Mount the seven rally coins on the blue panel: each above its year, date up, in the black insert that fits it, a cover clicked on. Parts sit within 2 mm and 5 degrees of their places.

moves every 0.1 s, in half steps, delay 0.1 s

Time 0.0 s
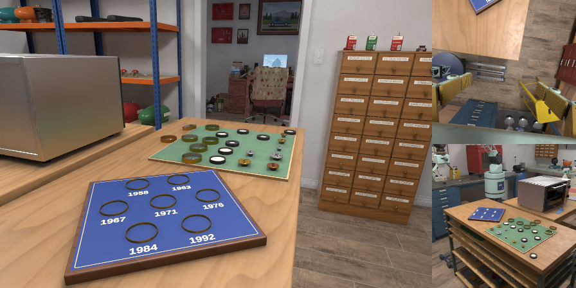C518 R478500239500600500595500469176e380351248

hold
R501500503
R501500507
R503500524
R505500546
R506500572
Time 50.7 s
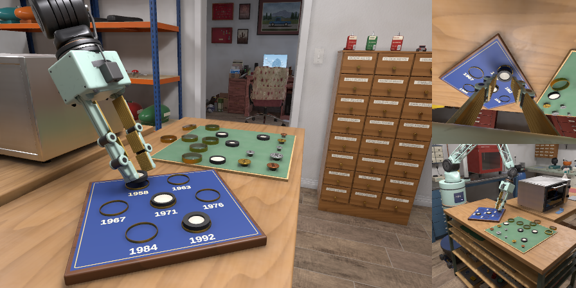C518 R459553384543588482538500592044e421376339

hold
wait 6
R500506500502500501500
R500512500
R500516500502500501500
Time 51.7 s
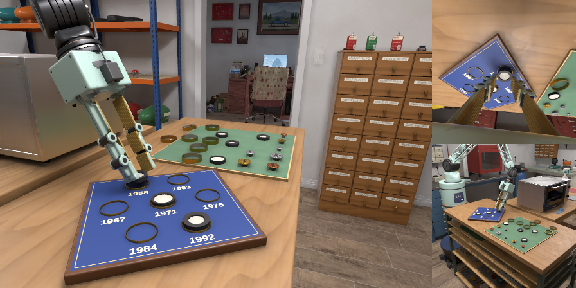C518 R459554384543589483538499592044e422377339

R500514500
R500510500
R499508502
hold
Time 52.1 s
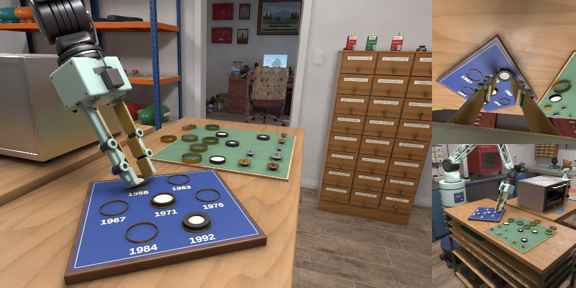C518 R459556384543589483538499592044e422378340

hold
hold
R500502500503500499510
R500502500501500498508
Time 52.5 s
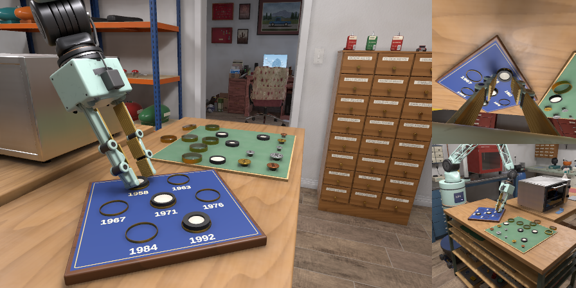C518 R459556384543589483538499592044e422378340

R500502500500500500500
hold
hold
hold
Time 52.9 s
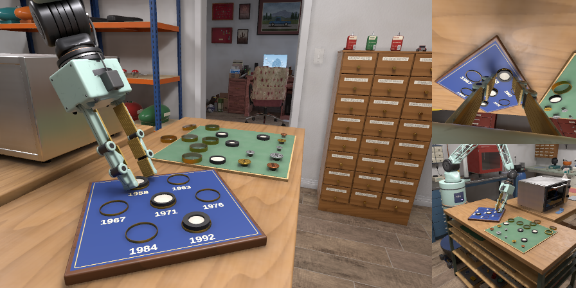C518 R459557384543589483538499592053e422379340

hold
hold
R500492500
R502482501
R506470506500498500500
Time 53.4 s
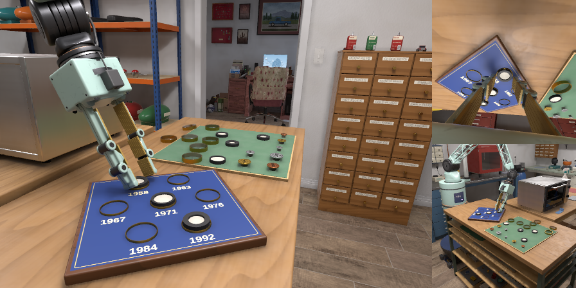C518 R459555384543589484538499592053e422377339

R514466517500494500504
R529470534500490500500
R546478553501484503500
R565490572501478503500
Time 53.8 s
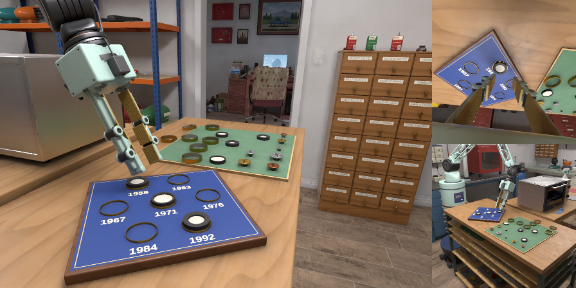C518 R464549391543589487531499595057e425375337

R577496588501474503500
R583502598501470503500
R585502599504468502500
R585500599505468503500
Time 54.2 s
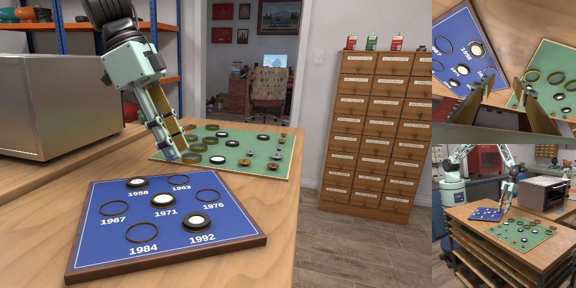C518 R479549407542590492515501599057e433379340

R585500599505468503500
R587500600504468502500
R587500600504468500500
R588500603506468501500
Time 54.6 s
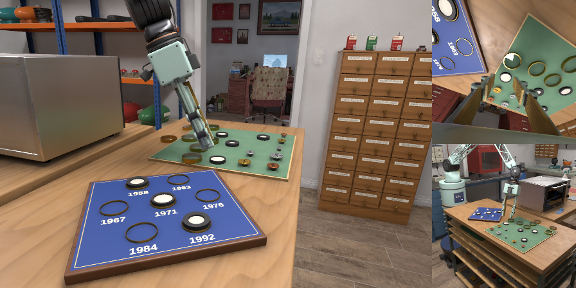C518 R496548427540592501494502600057e445387343

R587502600506468501500
R588500598506468501500
R587502600504468500500
R588502601504468500500
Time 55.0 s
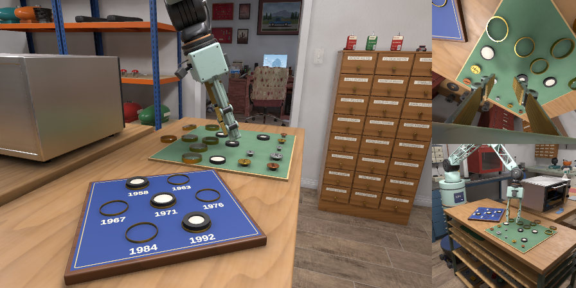C518 R513548447536593509473502596057e456398347

R588502603504468500500
R584504596506470501500
R580506592506472501500
R570506581504474500500
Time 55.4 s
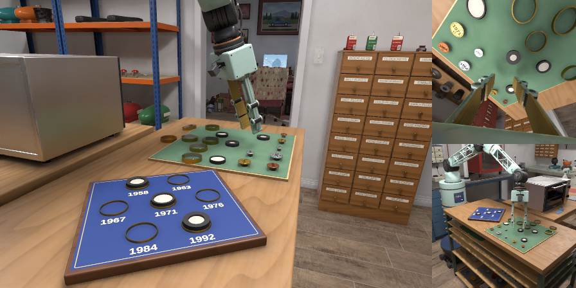C518 R530549467531594515453502588057e468417352

R559510571505478498500
R550512559505482498500
R537512545505486498500
R526514532505490498500
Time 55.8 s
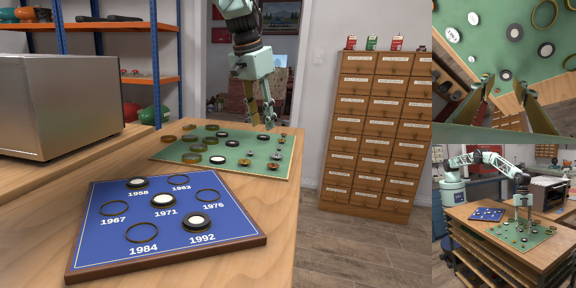C518 R542550481526595519440501580057e478446357

R513510518
R507506508
R501504503
R499502502501500498500
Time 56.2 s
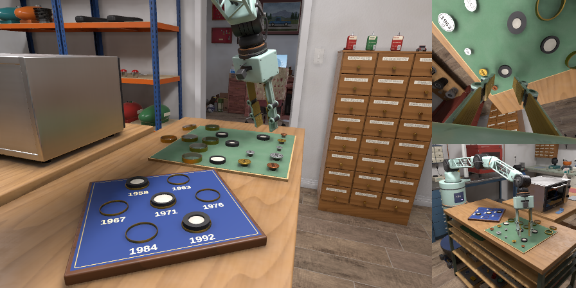C518 R544551483526594521439500579057e479450357

R499500502
hold
hold
hold
hold
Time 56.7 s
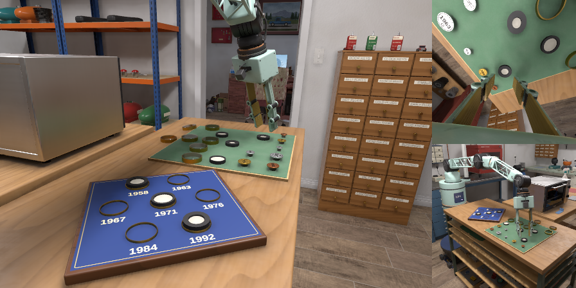C518 R544552483527594521439500579057e479449357

R502508501
R502518501
R503530499
R500530500
R500524500
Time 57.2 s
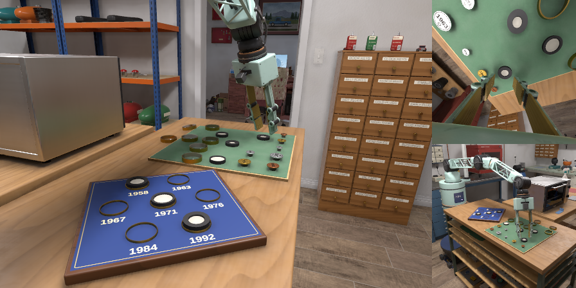C518 R544556483527594521439500579057e479453358

R499518502
R500510500
hold
hold
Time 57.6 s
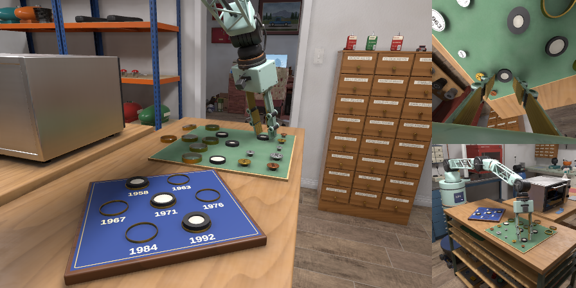C518 R544559483527594521439500579057e479455358

R500500500500500500483
hold
hold
hold
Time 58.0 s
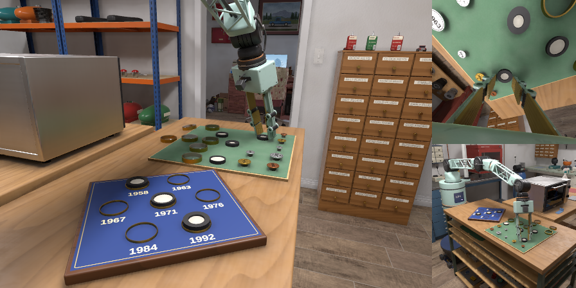C518 R544559483527594521439500579045e479455358

hold
R500500500500500500493
R500500500500500500504
hold
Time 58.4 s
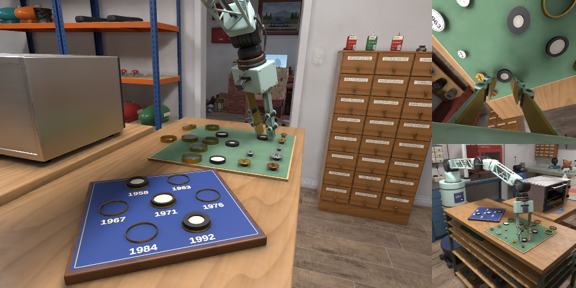C518 R544559483527594521439500579044e479455358

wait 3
R500490500
R499478497
R495460493500502500500
R488454484500504500500
R475460466499510502500
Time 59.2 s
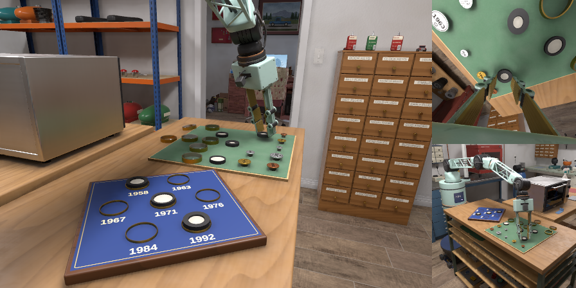C518 R544555483527594521439500579044e479449357

R463470448499514502500
R452480430497518501500
R443488421497520501500
R438500414495522502500
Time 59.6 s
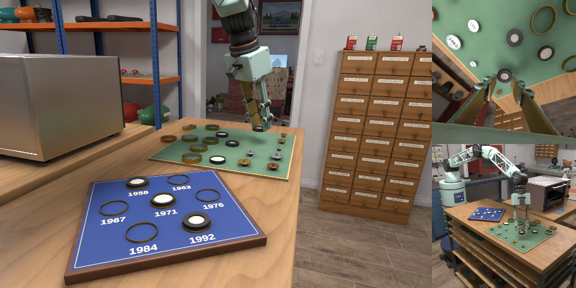C518 R536548471530593520448498585044e472419352

R429502404494526503500
R425500395494530503500
R422500389494530503500
R421502386492530502500
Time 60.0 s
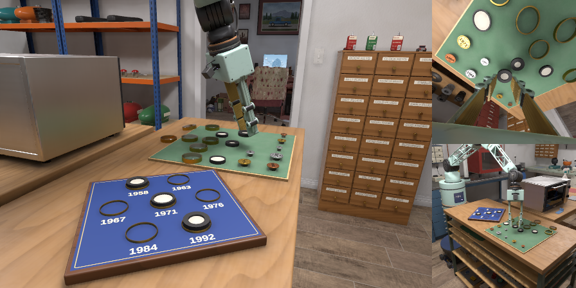C518 R523548454532593517461497592044e465403347

R421502386492532502500
R420502388492532502500
R420500388492532502500
R422502389492532502500
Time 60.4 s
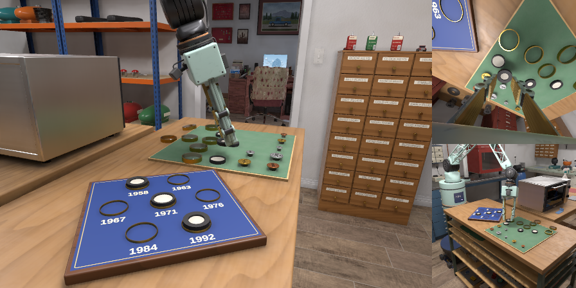C518 R506548431535593510481497598044e455387341

R422502389494532503500
R422502389494532503500
R420502388494532503500
R422500389492532502500
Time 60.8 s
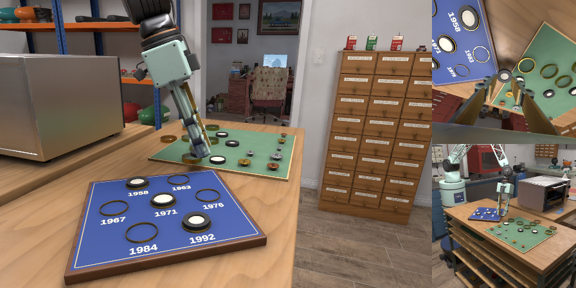C518 R488548405535594502505497600044e444373334

R422502389492532502500
R422502389494532503500
R421504391495530502500
R424508393495530502500
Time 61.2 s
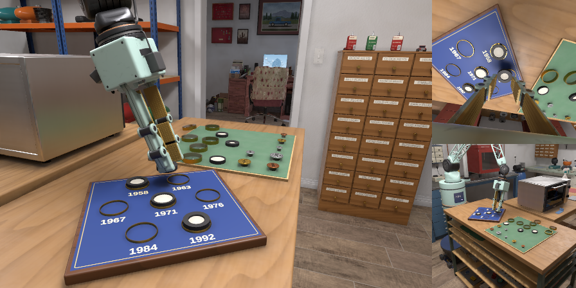C518 R471548382534594494526497597044e434365329

R432514404494528503500
R440516417494524503500
R458518443494518503500
R474518465496512503500
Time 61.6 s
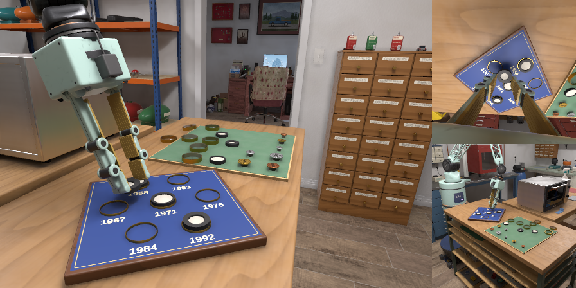C518 R459550364532594488540498592044e428363327

R490514485
R497510496
R499506502497502501500
hold
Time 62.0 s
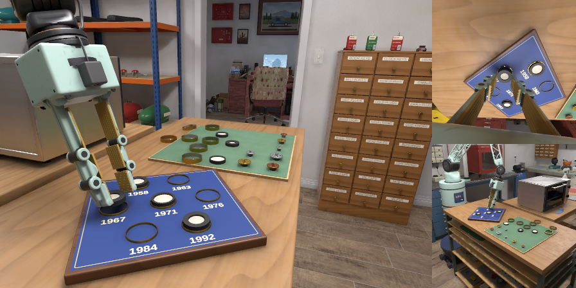C518 R455553359531594485545500589044e427364329

R502500501
hold
hold
hold
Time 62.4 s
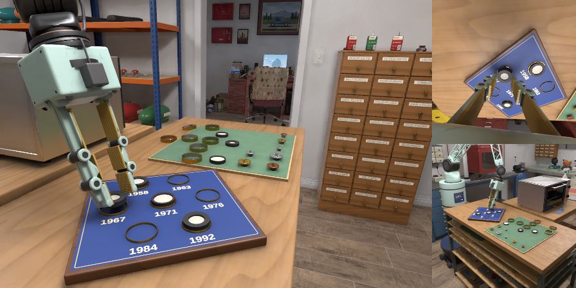C518 R455553359530594484545500589044e427364329

hold
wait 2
R500506500
R500510500
R500514500
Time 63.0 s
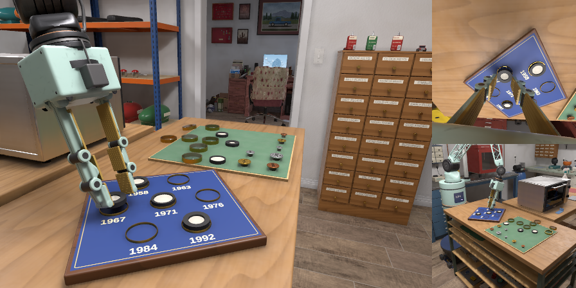C518 R455554359531594484545500589044e427365329

R500514500
R500512500
R500508500
R498502499502500501500
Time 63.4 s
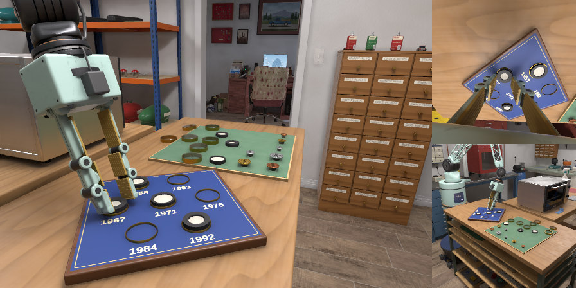C518 R456557359531594484545500589044e427367331

hold
hold
hold
R501500503500500500510
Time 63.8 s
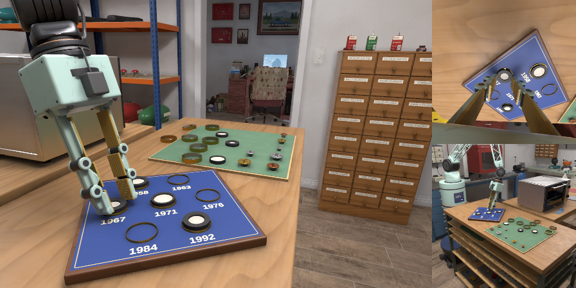C518 R455557359530594485545500589044e427367331

R502502501500500500508
R500502500
hold
hold
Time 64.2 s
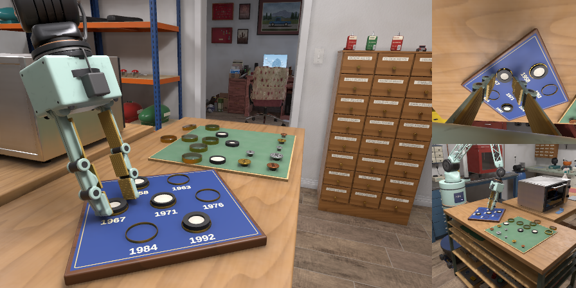C518 R455557359530594485545500589053e427367331

hold
R500490500
R502482501
R502470508500502500500
R507466520501506503504
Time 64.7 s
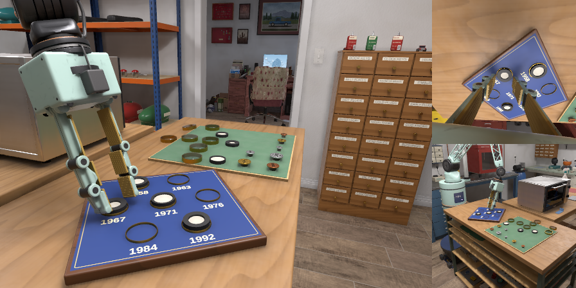C518 R455554359530594485545500589052e427364329

R516468541502512505500
R525478562503518506500
R534490587504526509500
R541498604508532511500
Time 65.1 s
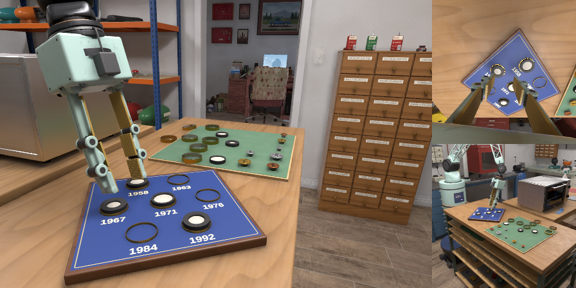C518 R459549369525595484554500584057e433365329

R549502615510534510500
R548502617513532509500
R547500619513534509500
R547502619516534509500
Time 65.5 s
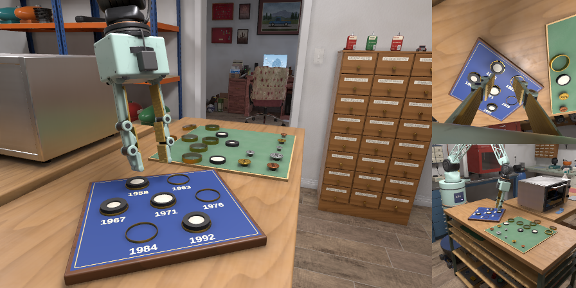C518 R468548393514598484573501569057e444375335

R548502620517534507500
R548502617517534507500
R549502618518534505500
R549504618518534505500
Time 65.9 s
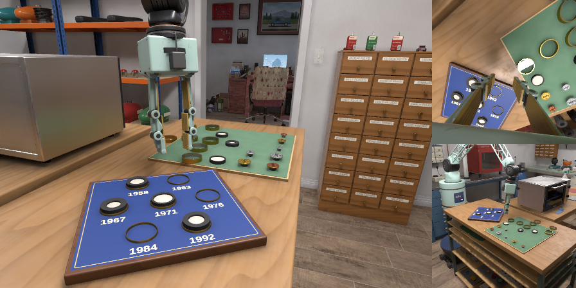C518 R478548417504599489587502549057e454387342

R548502620520534504500
R548504620520534504500
R547504619520534502500
R548502620521534500500
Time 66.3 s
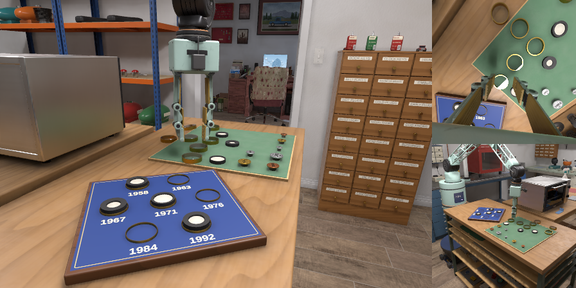C518 R487548441499600497597502526057e461402348

R548502620521534500500
R548504620521534500500
R548506620522534498500
R547510619523534496500
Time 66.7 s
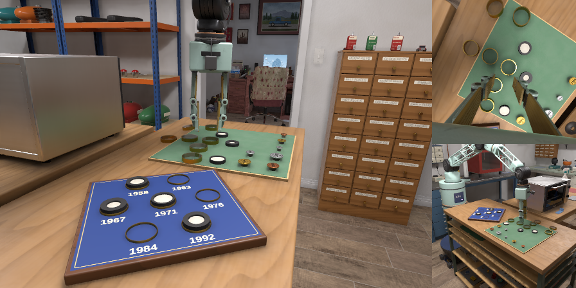C518 R497548465498600507600501502057e466422355

R543510608521532495500
R539514595518528496500
R530516571514520496500
R520516547512514495500
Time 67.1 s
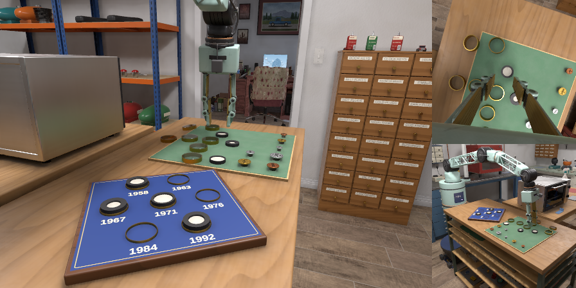C518 R505550485502599516598501481056e468448361

R510512528
R504508514
hold
hold
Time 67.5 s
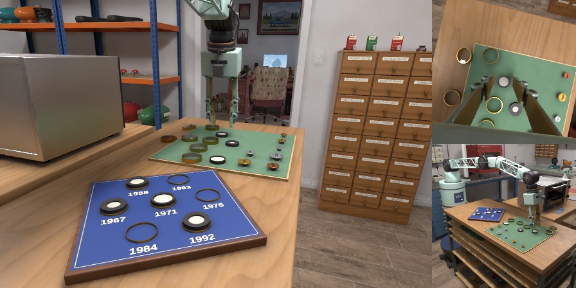C518 R507552490504598520597500477057e468452362

hold
hold
hold
hold
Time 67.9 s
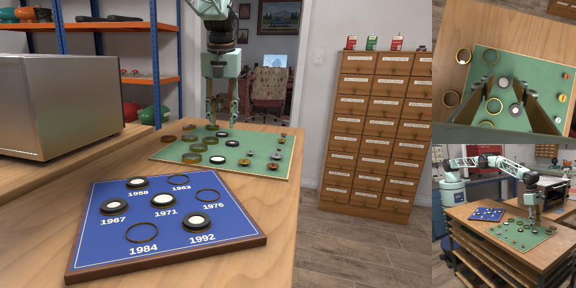C518 R507552490505598520597500477057e468450361

hold
R500508500
R500518500
R502528501
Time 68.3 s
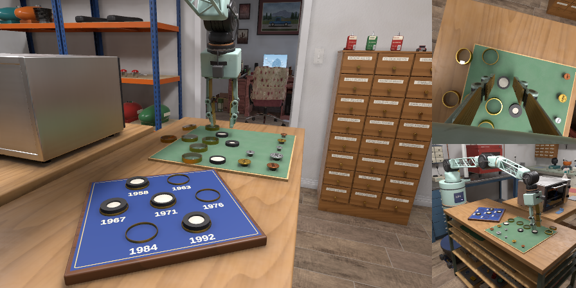C518 R507553490505598520597500477056e468451361

R502530501
R500524500
R500518500
R500512500
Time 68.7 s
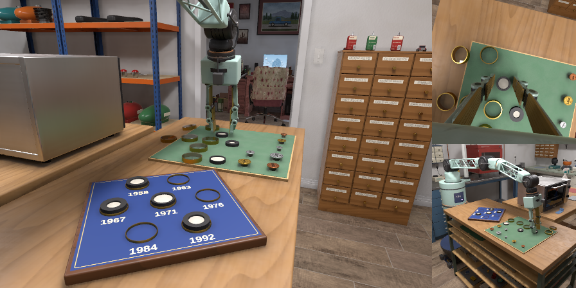C518 R507558490505598520597500477057e468454362

hold
hold
R500500500500500500483
hold
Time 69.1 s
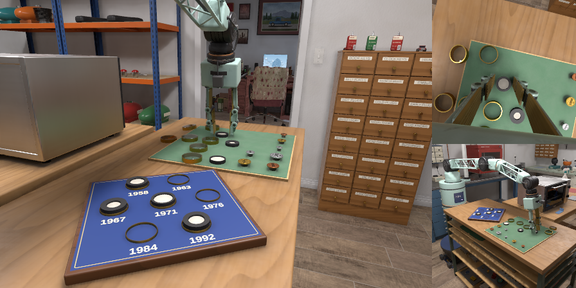C518 R507559490505598520597500477057e468455362

hold
hold
hold
hold
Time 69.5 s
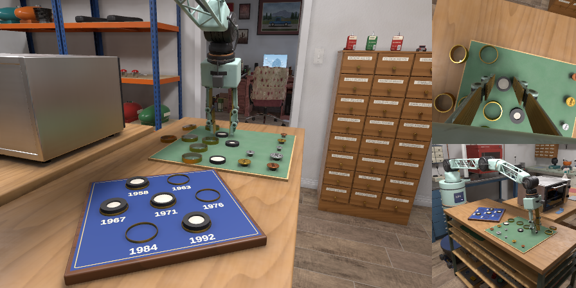C518 R507559490505598520597500477057e468455362

hold
hold
hold
R500500500500500500492
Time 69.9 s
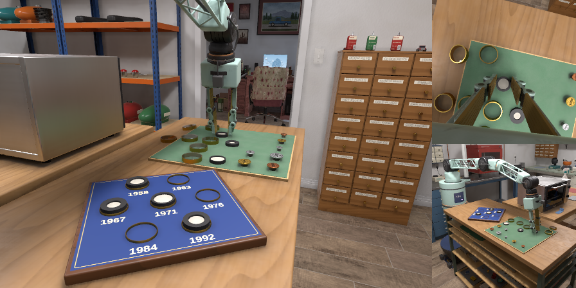C518 R507559490505598520597500477045e468455362

hold
hold
R500488500
R499476497
R499460490500498500500
